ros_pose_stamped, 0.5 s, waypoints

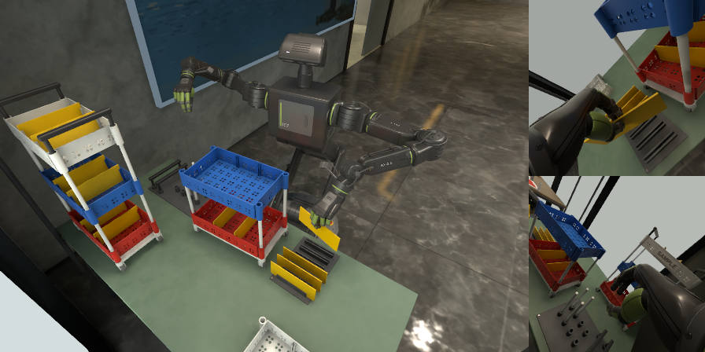R 272 -447 404, 35 17 -92, 83 40 39, 25, tips 15 27 124, 24 67 125, 6 67 125, -10 41 66, -21 40 59. L 450 265 205, 6 -2 -100, -93 37 -6, 0, tips 16 -40 124, 24 -54 125, 7 -54 125, -10 -41 58, -22 -41 53. Base. Camera 1128 451 1002, -66 -39 -64, -50 87 -2
right_pose: {position: {x: 0.2724, y: -0.4474, z: 0.4035}, orientation: {x: 0.523, y: 0.829, z: 0.170, w: 0.106}}
right_gripper: {position: 0.0249}
right_thumb: {thumb_x: 0.0151, thumb_y: 0.0270, thumb_z: 0.1242}
right_index: {index_x: 0.0243, index_y: 0.0668, index_z: 0.1249}
right_middle: {middle_x: 0.0062, middle_y: 0.0670, middle_z: 0.1251}
right_ring: {ring_x: -0.0101, ring_y: 0.0406, ring_z: 0.0658}
right_little: {little_x: -0.0211, little_y: 0.0395, little_z: 0.0592}
left_pose: {position: {x: 0.4502, y: 0.2652, z: 0.2052}, orientation: {x: -0.562, y: 0.826, z: -0.023, w: 0.018}}
left_gripper: {position: 0.0000}
left_thumb: {thumb_x: 0.0155, thumb_y: -0.0397, thumb_z: 0.1238}
left_index: {index_x: 0.0240, index_y: -0.0540, index_z: 0.1250}
left_middle: {middle_x: 0.0069, middle_y: -0.0541, middle_z: 0.1251}
left_ring: {ring_x: -0.0096, ring_y: -0.0406, ring_z: 0.0584}
left_little: {little_x: -0.0215, little_y: -0.0408, little_z: 0.0533}
base: {forward: 0.0000, left: 0.0000, turn_left: 0.000}

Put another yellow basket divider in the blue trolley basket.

right_pose: {position: {x: 0.2724, y: -0.4473, z: 0.4035}, orientation: {x: 0.523, y: 0.829, z: 0.170, w: 0.106}}
right_gripper: {position: 0.0252}
right_thumb: {thumb_x: 0.0153, thumb_y: 0.0271, thumb_z: 0.1242}
right_index: {index_x: 0.0244, index_y: 0.0675, index_z: 0.1251}
right_middle: {middle_x: 0.0062, middle_y: 0.0677, middle_z: 0.1250}
right_ring: {ring_x: -0.0101, ring_y: 0.0406, ring_z: 0.0651}
right_little: {little_x: -0.0210, little_y: 0.0397, little_z: 0.0588}
left_pose: {position: {x: 0.4194, y: 0.2289, z: 0.3390}, orientation: {x: -0.433, y: 0.901, z: -0.026, w: 0.012}}
left_thumb: {thumb_x: 0.0171, thumb_y: -0.0526, thumb_z: 0.1197}
left_index: {index_x: 0.0224, index_y: -0.0482, index_z: 0.1225}
left_middle: {middle_x: 0.0061, middle_y: -0.0474, middle_z: 0.1221}
left_ring: {ring_x: -0.0101, ring_y: -0.0422, ring_z: 0.0557}
left_little: {little_x: -0.0216, little_y: -0.0419, little_z: 0.0509}
base: {forward: 0.0000, left: 0.0002, turn_left: 0.000}
